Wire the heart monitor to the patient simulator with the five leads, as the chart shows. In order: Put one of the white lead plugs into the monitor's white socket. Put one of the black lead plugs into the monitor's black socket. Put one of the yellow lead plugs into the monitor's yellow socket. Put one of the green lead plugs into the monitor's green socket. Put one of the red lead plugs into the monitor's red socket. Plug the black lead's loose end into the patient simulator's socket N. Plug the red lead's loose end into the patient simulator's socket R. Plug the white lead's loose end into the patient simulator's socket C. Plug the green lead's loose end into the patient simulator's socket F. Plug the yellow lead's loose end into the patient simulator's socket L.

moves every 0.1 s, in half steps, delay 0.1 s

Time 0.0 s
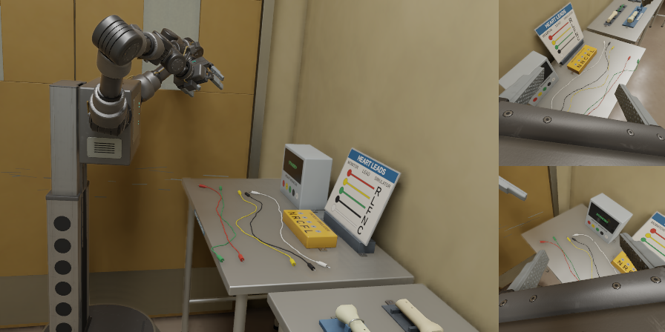C516 R467561684550550571586466463110e413520575 L467559733569550448430532436110e435533826

hold
R500494500 L500496500
R500482500e500484500 L500482500e500484500
R500468500e500466500 L500466500e500466500
R498454501e500456500 L498454501e498456501
R498450501e498458501 L498450501e498456501
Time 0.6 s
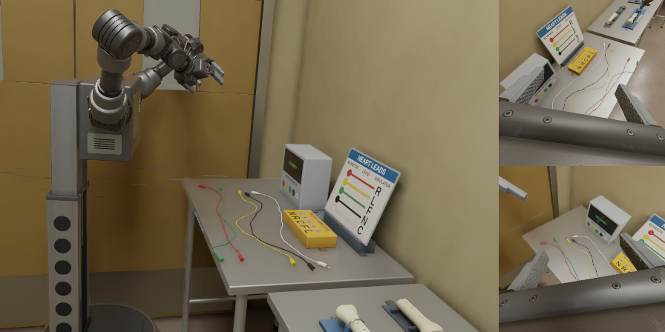C516 R467555684550550571586466463110e413516575 L468553732569550448430532436110e435529826

R500452500e498458501 L500452500e498458501
R500458500e500460500 L500460500e500460500
R500460500e500460500 L500460500e500460500
R500462500e500460500 L500462500e500460500
R500460500e500460500 L500460500e500460500
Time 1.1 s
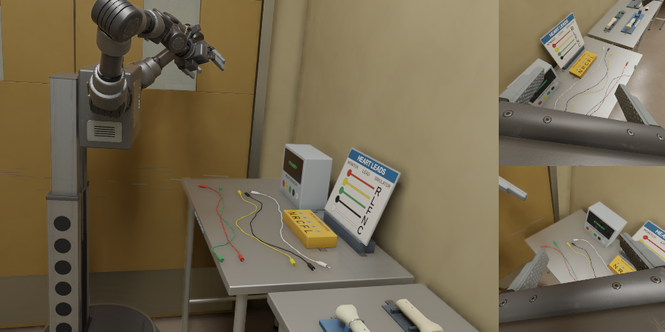C516 R467543684550550571586466463110e413505575 L467541733569550448430532436110e434518826

R500466500e502460499 L500466500e502462499
R500478500e504466501 L500478500e504470501
hold
R500500500
hold
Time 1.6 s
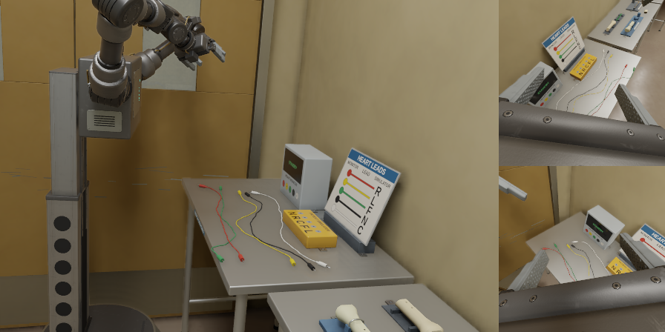C516 R467537684550550571586466463110e413496575 L467535732569550448430532436110e435509826

hold
hold
hold
L499502498
L500506494497502503500
L501510489495504505500
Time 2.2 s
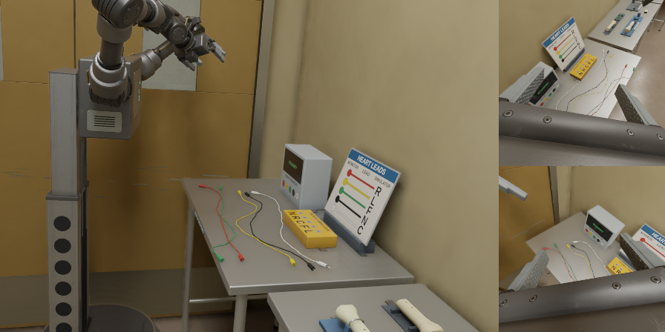C516 R466537684550550571586466463110e413496575 L467535732569550448430532436110e435510825

L502514485493504506500
L501518479492506508500
L499522473490506511500
L498524469487508514500e533536493
L497528466485510514500e538546494
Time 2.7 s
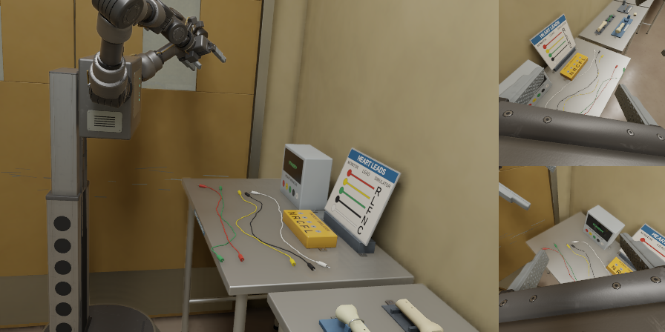C516 R467537684550550571586466463110e413496575 L468540728563551442425522438110e439515825

L496530464482510517500e536552495
L495532460480508520500e537556492
L493532458479508522500e539562490
L490532455475510523500
L488532454472510526500
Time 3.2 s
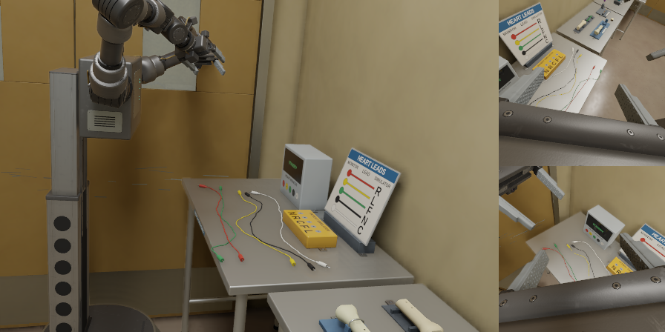C516 R467537684550550571586466463110e413496575 L466548717549550428418498443110e450529822

L488530456470508529500
L486528456469508531500e531596485
L487524458467506532500e527604484
L489522458464504535500e521610484
L489518459462502537500e512612484
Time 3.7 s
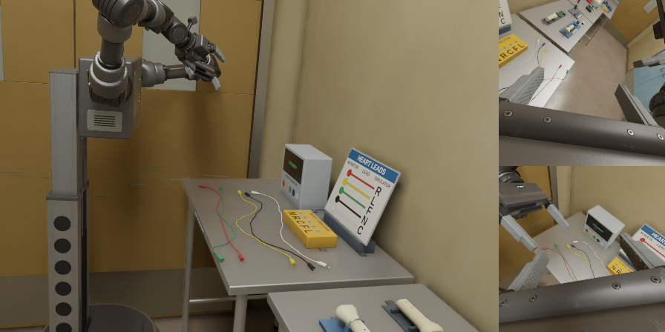C516 R467537684550550571586466463110e413496575 L463556705531538413420460455110e458553819

L493516465461500540500e503616481
L497514472461498541500e495620481
L500512477460496544500e486624477
L505512482459494546500e474628474
L513514486459492546500e464626473
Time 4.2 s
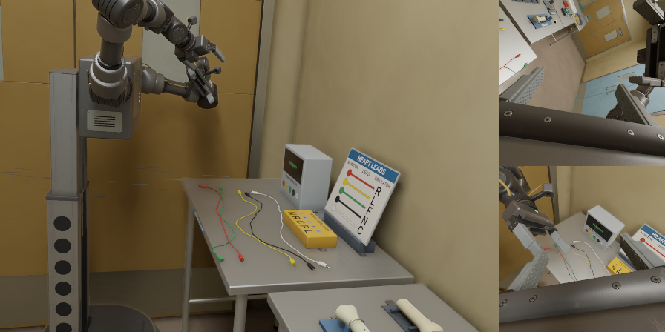C516 R467537684550550571586466463110e413496575 L462560696521514403444420476110e458584814

L519518493459488548500e453624471
L523520500460486550500e444620469
L527528507460484552500e433616468
L531534514460482552500e423612467
L532544520463482554500e415604467
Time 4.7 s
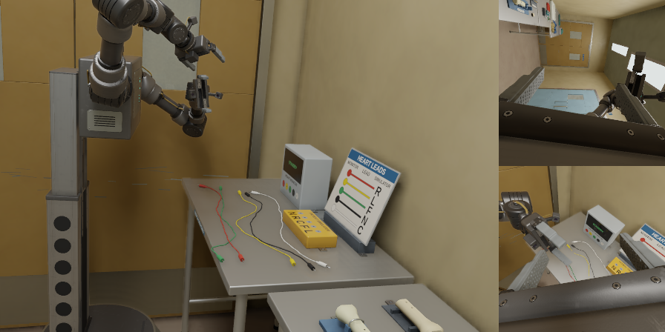C516 R467537684550550571586466463110e413496575 L467566695532489406489401507110e445617806

L534552526465480553500e408594465
L534562528467478554500e401586464
L531570531467478554500
L526580536469476554500
L521588538471474553500
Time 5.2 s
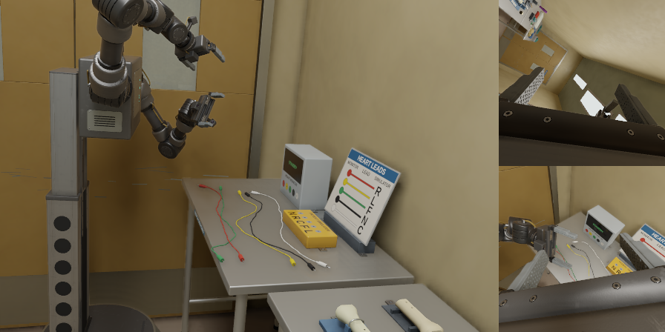C516 R467537684550550571586466463110e413496575 L476581702556483419533415541110e420641797

L512592538475476552500
L507596540476476550500
L500598539478476547500
L491600538479476547500e394522460
L483602538481476546500e396514462
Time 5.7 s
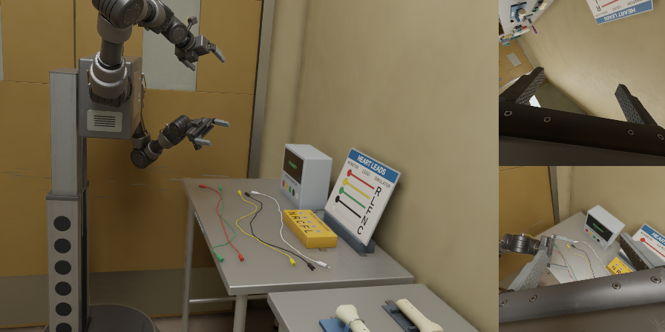C516 R467537684550550571586466463110e413496575 L479607712578498437554451568110e390653789

L474596534483478544500e404506466
L470594533484478542500
L467588530488480539500
L466580528491482536500
L463572524490484532500
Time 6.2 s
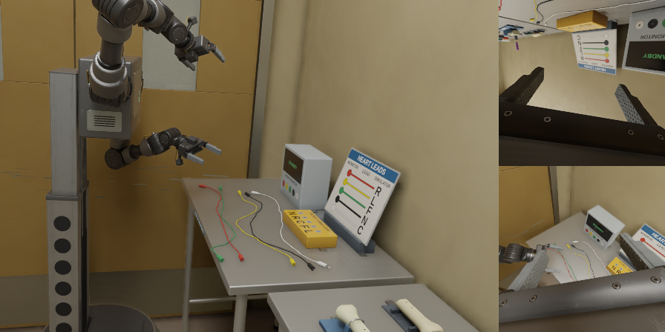C516 R466537684550550571586466463110e413496575 L472633722585524452552485584110e364654781

L464564520491486527500
L465554518494486524500
L469546517496488522500
L471540514496490518500
L478530510497492513500
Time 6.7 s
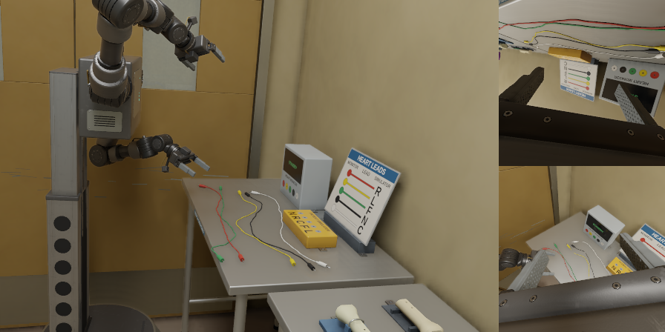C516 R466537684550550571586466463110e413496575 L463650727582542461541504591110e349651777

L483520507496496509500
L491512505498498507500
hold
L500500500
hold
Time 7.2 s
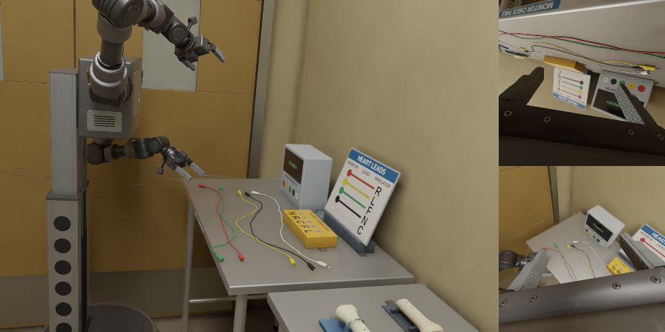C516 R467537684550550571586466463110e413496575 L459655729580548464537509593110e345650776

hold
B500500502
B500500508
B500500519
R501500502 B500500531
L499500502 B500500542
